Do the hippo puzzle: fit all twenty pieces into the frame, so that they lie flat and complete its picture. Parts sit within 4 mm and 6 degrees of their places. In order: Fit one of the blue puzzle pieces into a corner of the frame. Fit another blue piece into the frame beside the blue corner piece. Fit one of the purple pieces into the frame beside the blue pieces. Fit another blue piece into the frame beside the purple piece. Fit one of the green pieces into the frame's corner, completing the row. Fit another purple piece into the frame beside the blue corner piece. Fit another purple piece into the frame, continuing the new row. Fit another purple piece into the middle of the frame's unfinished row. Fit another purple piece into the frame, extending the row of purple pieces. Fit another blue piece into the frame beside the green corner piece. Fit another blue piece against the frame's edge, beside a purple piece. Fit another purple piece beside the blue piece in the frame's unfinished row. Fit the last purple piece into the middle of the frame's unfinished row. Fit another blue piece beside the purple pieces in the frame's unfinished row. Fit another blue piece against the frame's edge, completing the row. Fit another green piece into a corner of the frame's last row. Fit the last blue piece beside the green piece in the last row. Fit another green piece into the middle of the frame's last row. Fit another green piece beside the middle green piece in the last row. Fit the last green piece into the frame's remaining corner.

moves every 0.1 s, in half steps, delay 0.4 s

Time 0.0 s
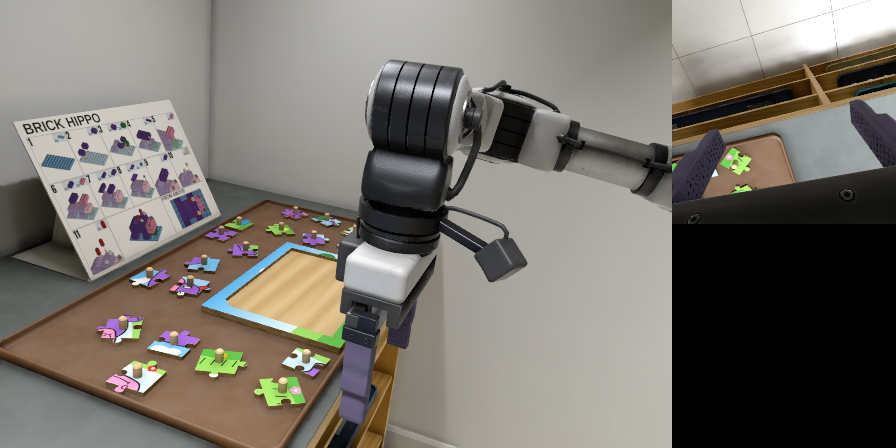C521 R514576347500600499461499408110e552531427

hold
B503499500
B512497501
B525494501
B537491502
B547488502
B554486503
B560484503
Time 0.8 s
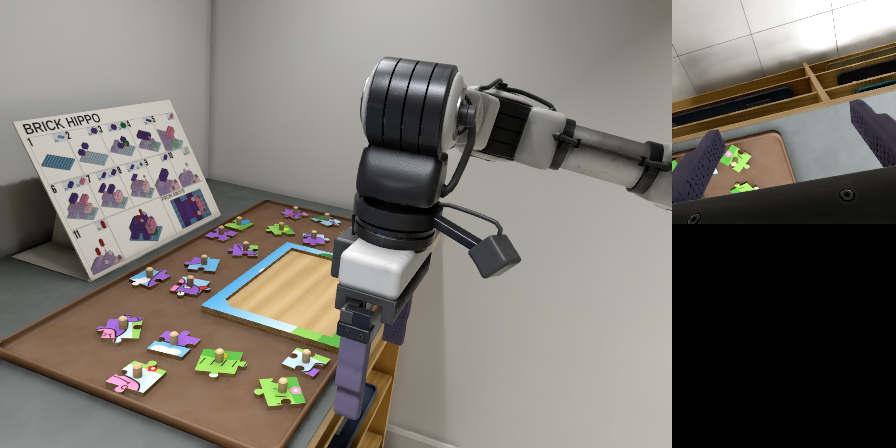C521 R512576349500600499461499408110e551531428

B562484503
B562484503
B559485503
B555486503
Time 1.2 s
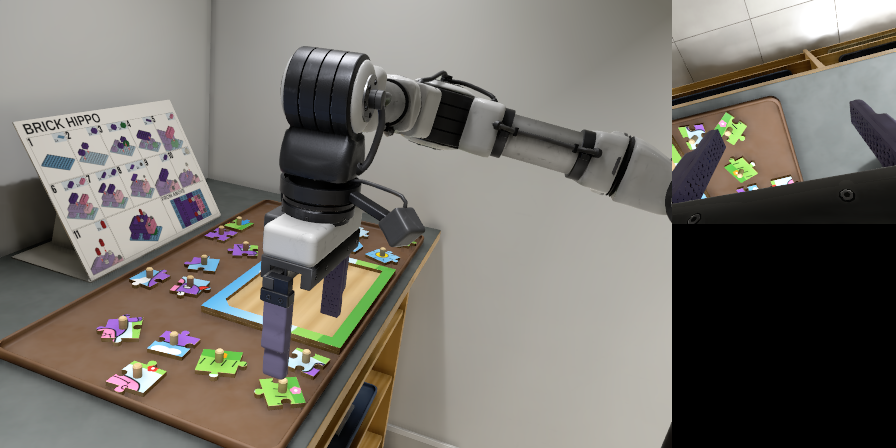C521 R495576361500600499462499407110e535531439

B547488502
B537490502
B526493501
B514497501
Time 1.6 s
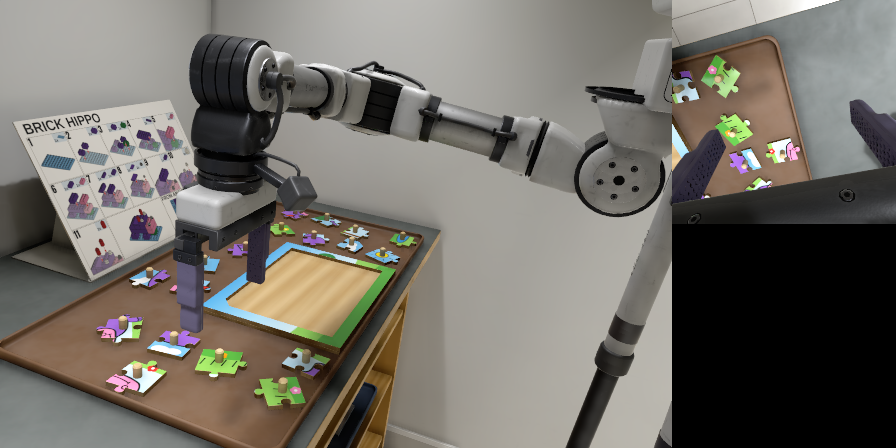C521 R473576375500600499463499407110e512531454

hold
hold
hold
hold
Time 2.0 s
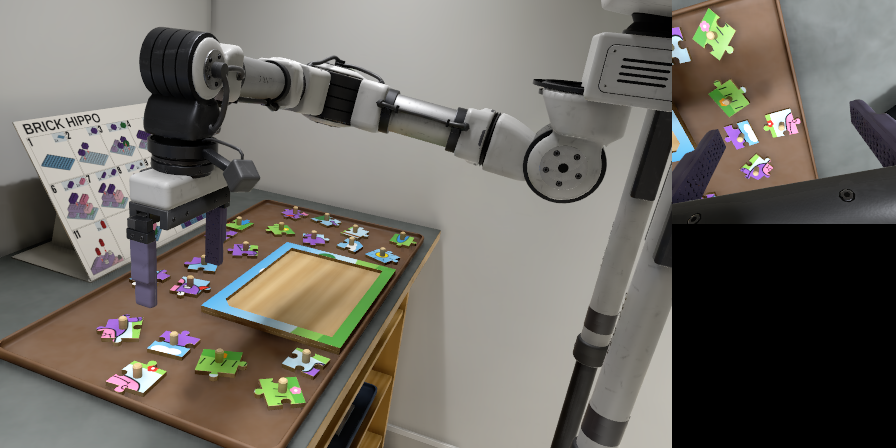C521 R461576384501600499463499407110e498531464

hold
hold
hold
R509506523500502500460
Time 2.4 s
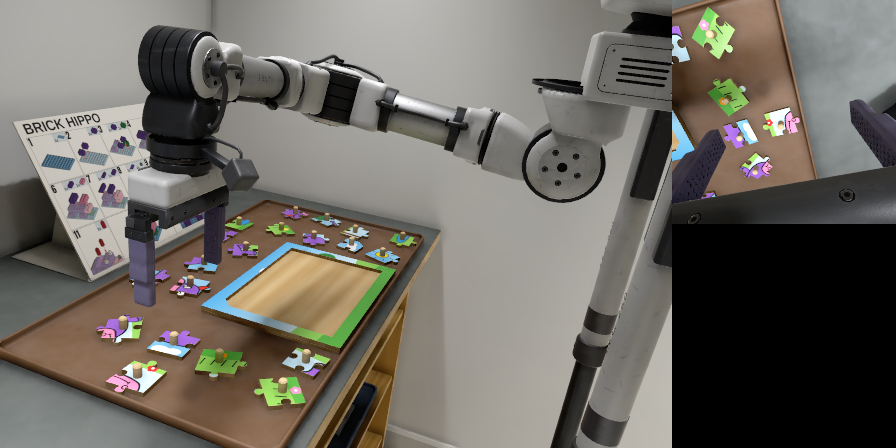C521 R461576383500600499463499407110e497531464

R519512547500502500460
R529518576500504500460
R537524597500504500500
R542528610502506499500
R543528616501506497460
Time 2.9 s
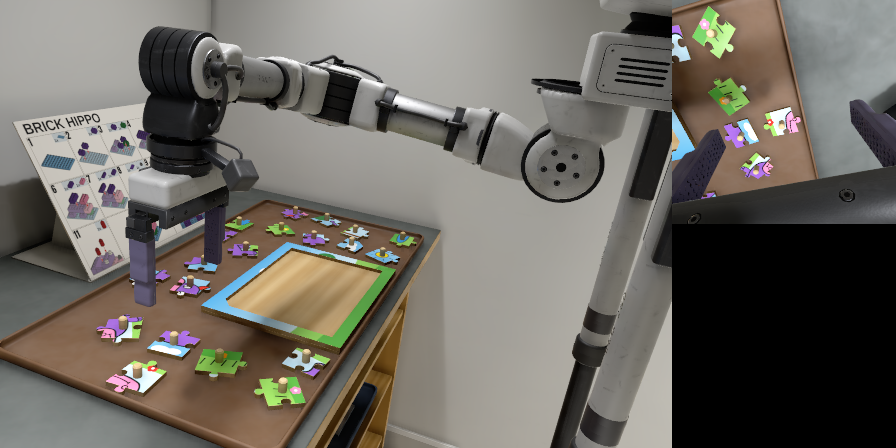C521 R461577385500600499463499407110e498531466

R544528618501506497460
R545528620502506499461e583526600
R546530617502506499500e590526593
R546528617502506499500e598526586
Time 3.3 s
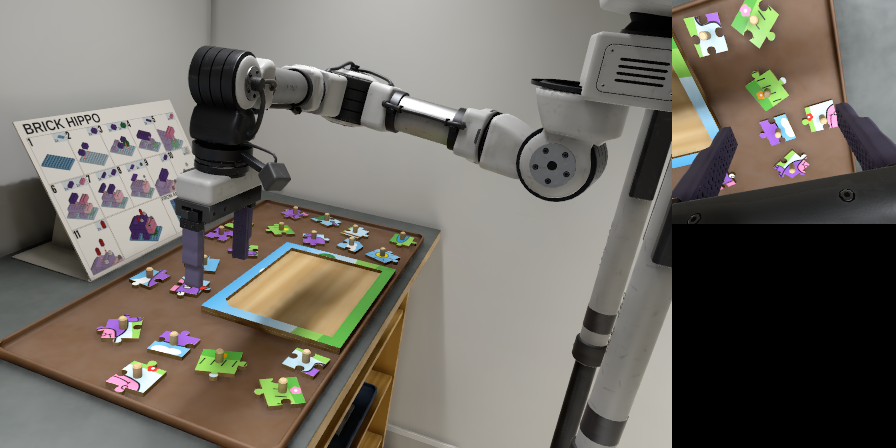C521 R468581401499600499461499408087e506534485

R544528618501506497500
R544528618502506499500
R546530617502506499500
R546528617500506500500
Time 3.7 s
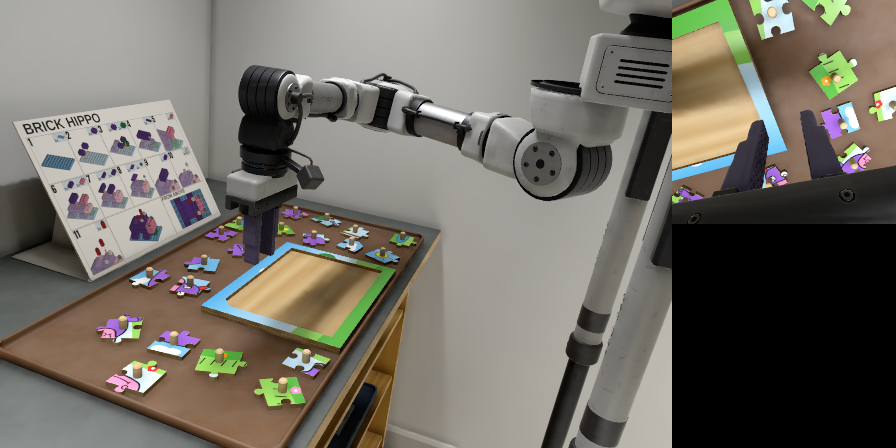C521 R479587429500600499456499410027e523539506

R544528618500506500500
R546528617501506497500e620522529
R546528617501506497500
R543528616502506499500
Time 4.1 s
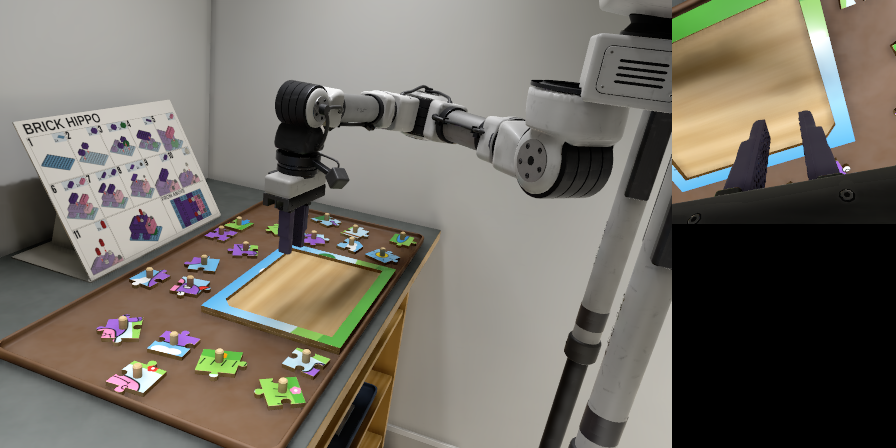C521 R489593454500600500452500412027e547544522

R543528616502506499500
R546526617500506500500
R546528617500506500500e593516491
R545526615500506500500
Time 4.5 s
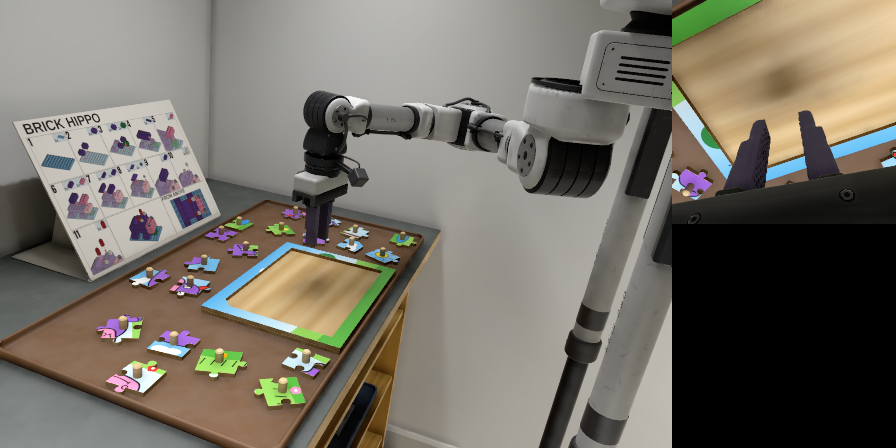C521 R499599479500600499448499415027e573548528

R541526608502506499500
R538524599502506499500
R529518576
R519510552
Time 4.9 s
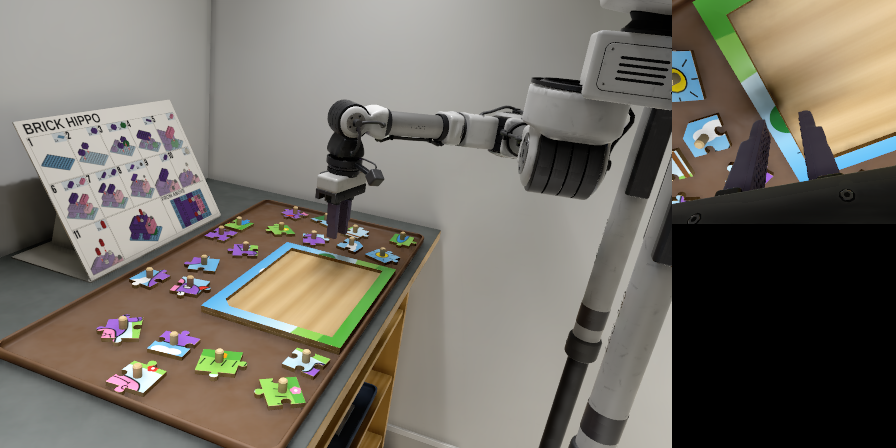C521 R507605501500600499445499417027e595551528

R508504525503502501500
hold
R500500500500500500500
hold
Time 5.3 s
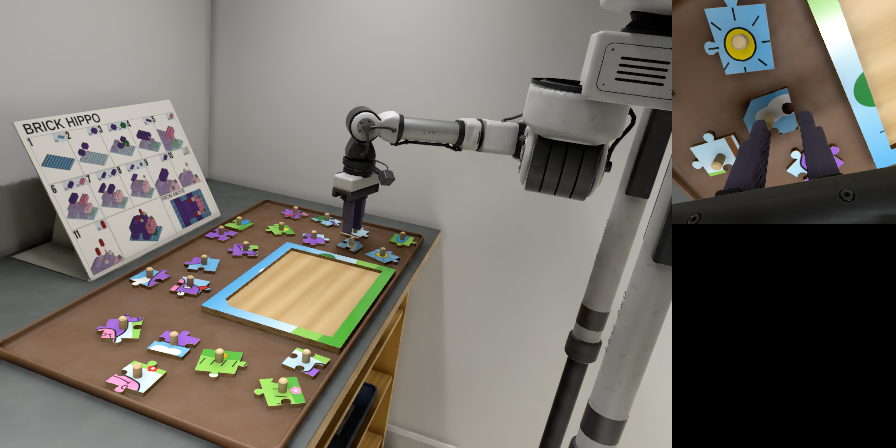C521 R517611525500600499441499419027e606551525

hold
R496520500e497518499
R492538502
R494542501
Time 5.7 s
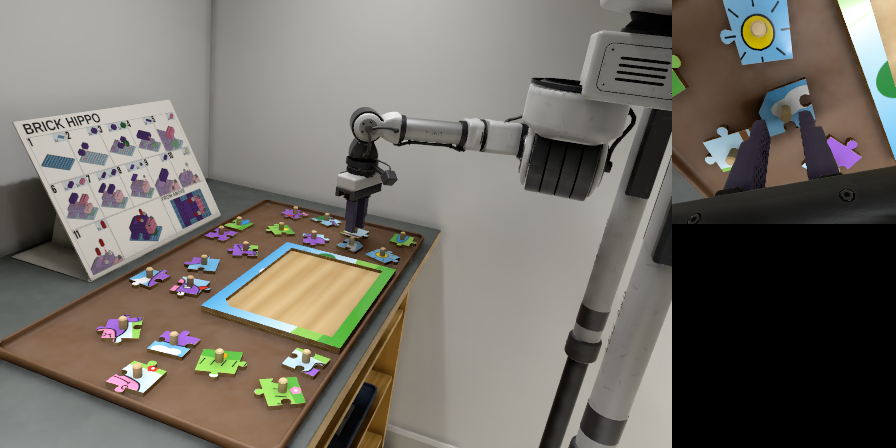C521 R518611528500600500441500420027e607551525

R498532501
R502518499
hold
R500500500
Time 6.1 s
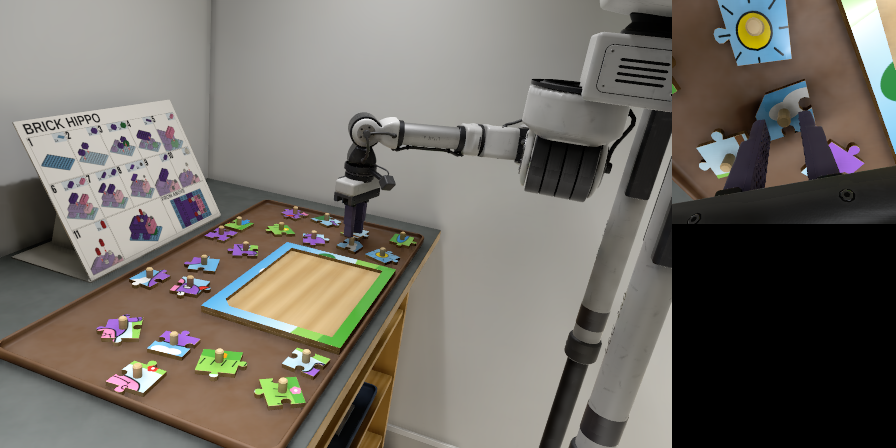C521 R517615528500600500441500419027e606554525

R500500500500500500473
hold
hold
hold
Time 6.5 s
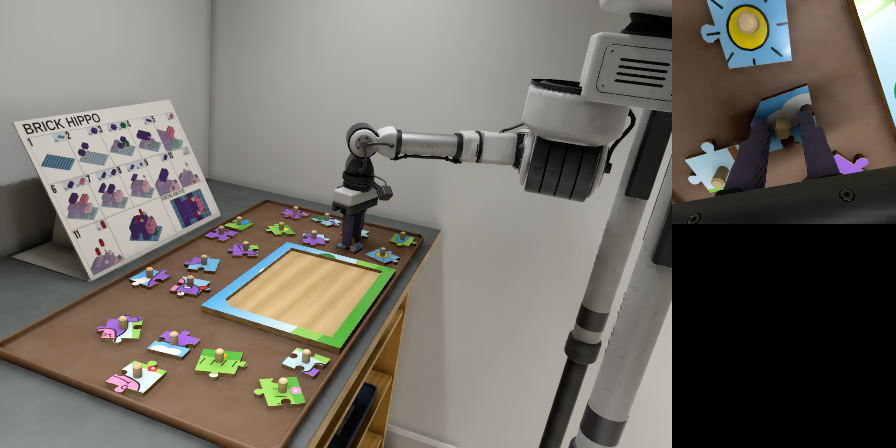C521 R517620528500600500441500419027e606556525

hold
hold
hold
hold
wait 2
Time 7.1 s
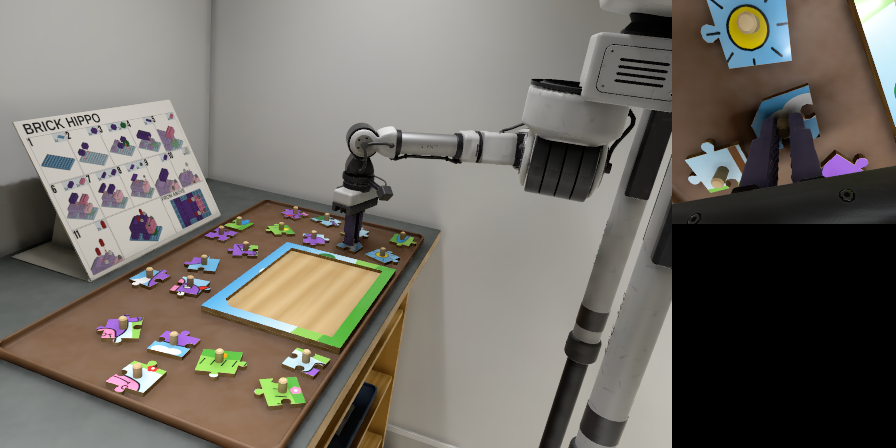C521 R517620528500600500441500419011e606556525

R500474500
R498448497500504500500
R489444486500518500500
R479458468500536500500
R467476448500558500500e467504508
R456492431503576501500e451516508
R449500421503586501500
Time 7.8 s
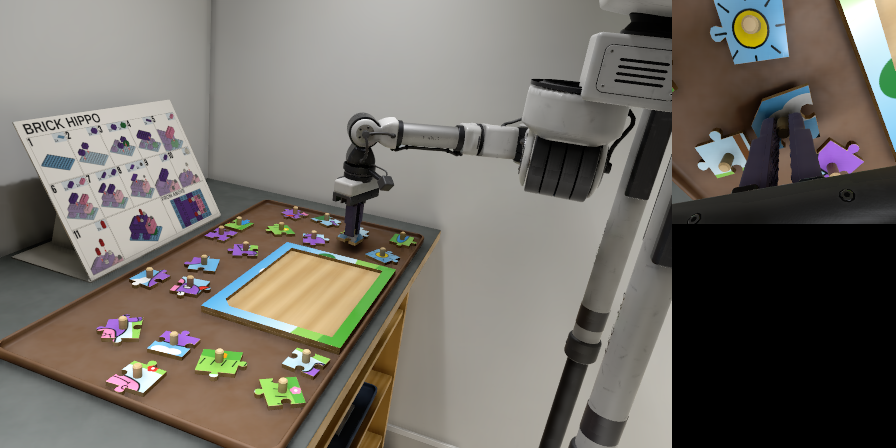C521 R516613528500600500439500421011e606553525

R446502418500592500500
R447502418499596503500
R448500417501596502500e423522499
R448500417501594502500e418524495
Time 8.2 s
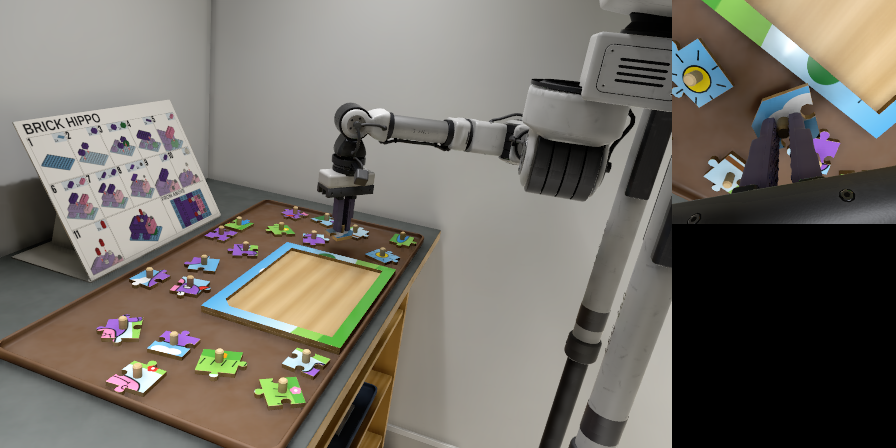C521 R509608516500600501410500457011e599553527

R445500416501594502500e416522492
R446500418501596502500
R448500417501596502500e414488488
R446500418499596503500e411478483
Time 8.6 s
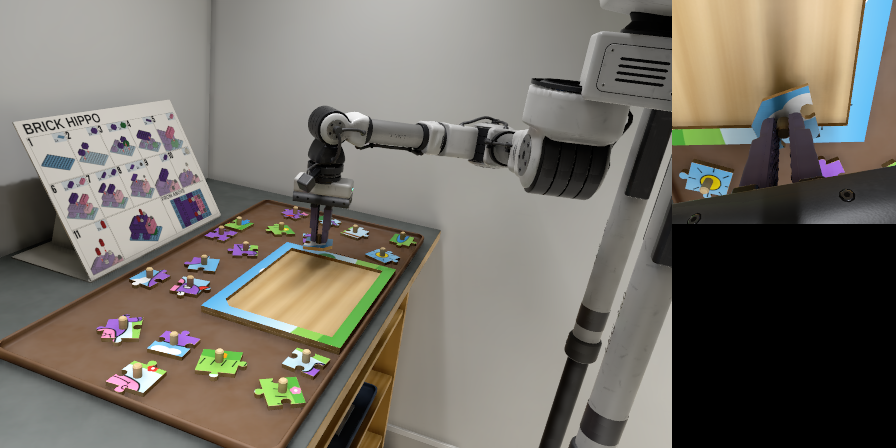C521 R497608498500600500403500525011e583556528

R445498416499596503500e411494476
R447500415499596503500e413514468
R448500417501594502500e415518462
R451500422500588500500
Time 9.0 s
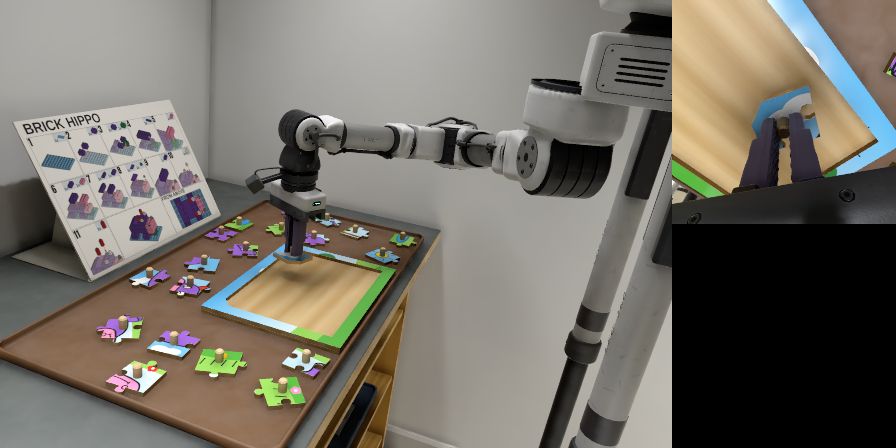C521 R486608480500600501442500581011e565558526

R455500429500580500500
R466502446501562502500
R477508465501542502500
R488524484499522503500
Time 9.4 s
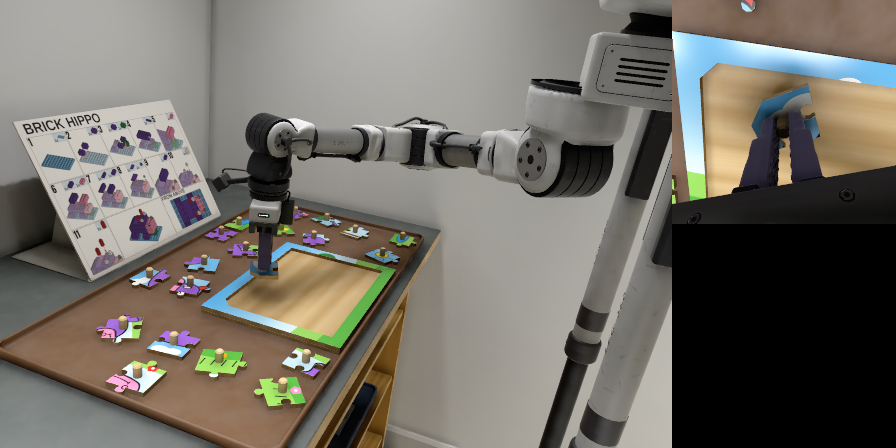C521 R474608463500600500507500600011e546559519

R495536496
R500526500
R501508502
hold
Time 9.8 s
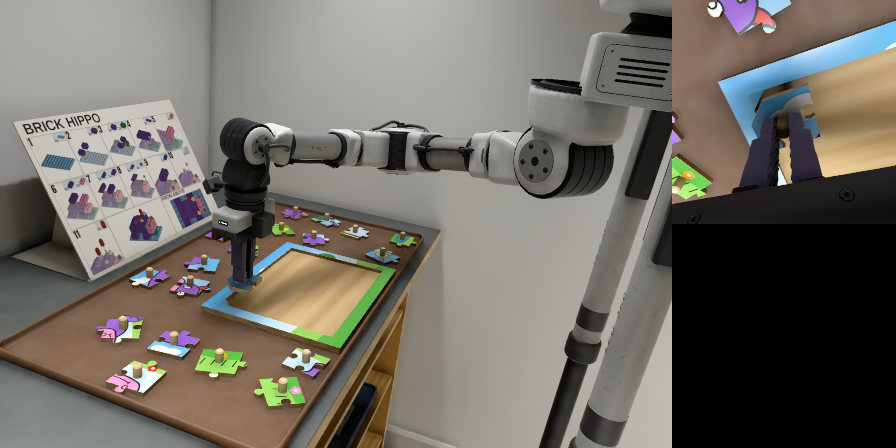C521 R468610452500600500546500589011e534561512

hold
hold
R503504498
R506508499
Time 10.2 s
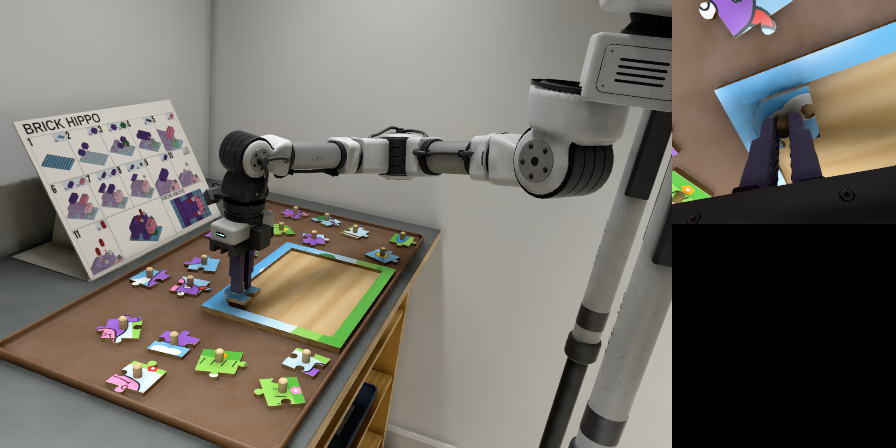C521 R467614452500600500547500588011e534563511

R504510500
R500510500
R500512500
R500512500
R500510500
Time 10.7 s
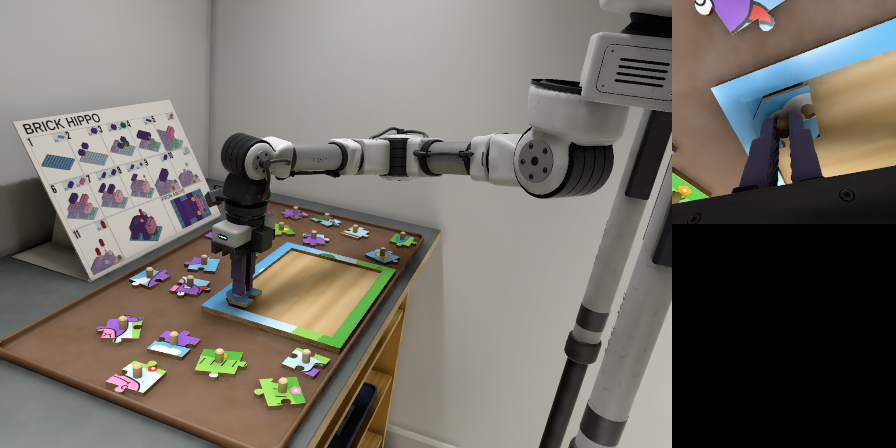C521 R468615452500600500547500588011e534564512

R500506500
hold
hold
R500500500500500500516
